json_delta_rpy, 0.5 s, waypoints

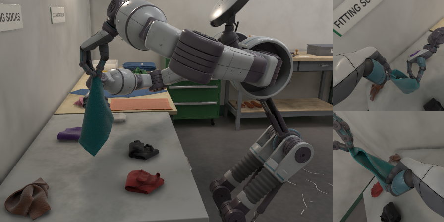R 683 30 991, -64 69 -34, 76 62 -19, 0, tips 22 51 152, 30 69 154, 6 69 153. L 707 110 1171, -1 -1 -100, -97 23 0, 0, tips 20 -54 151, 29 -70 155, 6 -63 151. Base. Camera 586 1332 1394, -12 -95 -30, -99 12 1

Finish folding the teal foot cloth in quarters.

{"right": {"position": {"x": 10.8, "y": -47.3, "z": 50.2}, "rotation": {"roll": -23.0, "pitch": -22.7, "yaw": -9.9}, "thumb": {"thumb_x": 0.8, "thumb_y": 9.4, "thumb_z": -3.2}, "index": {"index_x": -0.3, "index_y": -8.3, "index_z": -3.1}, "middle": {"middle_x": 0.1, "middle_y": -0.5, "middle_z": -0.8}}, "left": {"position": {"x": -12.8, "y": 27.1, "z": -22.2}, "rotation": {"roll": -3.7, "pitch": 1.2, "yaw": 5.7}, "thumb": {"thumb_x": 4.9, "thumb_y": -16.3, "thumb_z": -7.0}, "index": {"index_x": -0.4, "index_y": 16.4, "index_z": -6.6}, "middle": {"middle_x": 0.2, "middle_y": 1.4, "middle_z": -0.7}}, "base": {"forward": -0.1, "left": 0.0, "turn_left": 0.0}}
